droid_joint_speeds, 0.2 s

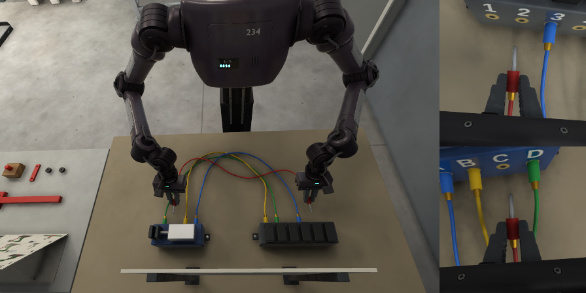R joints -12 39 -10 113 -50 -59 79, 418 -255 68, 38 -2 -93, -3 -100 0, 14. L joints -9 43 -16 113 -50 -57 86, 417 251 69, 38 2 -93, 4 -100 0, 14. Torso joints 893. Base. Camera 678 -27 922, -50 -5 -86, 0 100 -6

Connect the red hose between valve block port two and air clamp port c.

[0.29, -0.06, -0.28, -0.34, 0.25, 0.08, -0.33, 1.00, 0.28, -0.10, -0.25, -0.35, 0.22, 0.09, -0.35, 1.00, 0.000, 0.000, 0.000, 0.00]
